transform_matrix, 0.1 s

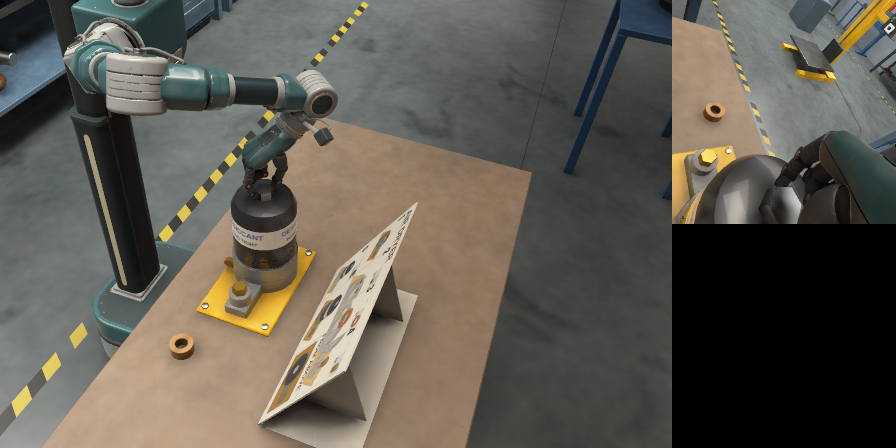R 475 -249 245, 0 -2 -100, -75 -66 1, 16, tips 4 26 123, 19 67 125, 6 45 62, -10 42 56, -22 42 51. Base. Camera 877 -1124 1053, -20 71 -68, 94 32 6
matrix: 0.656 -0.755 0.000 0.475 -0.754 -0.656 -0.018 -0.249 0.014 0.012 -1.000 0.245; gripper: 0.016; thumb: 0.004 0.026 0.123; index: 0.019 0.067 0.125; middle: 0.006 0.045 0.062; ring: -0.010 0.042 0.056; little: -0.022 0.042 0.051
base: 0.000 0.000 0.000

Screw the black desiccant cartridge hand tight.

matrix: 0.643 -0.766 -0.001 0.474 -0.766 -0.643 -0.017 -0.248 0.012 0.012 -1.000 0.245; gripper: 0.015; thumb: 0.004 0.025 0.123; index: 0.019 0.068 0.125; middle: 0.006 0.045 0.063; ring: -0.010 0.042 0.057; little: -0.022 0.041 0.052
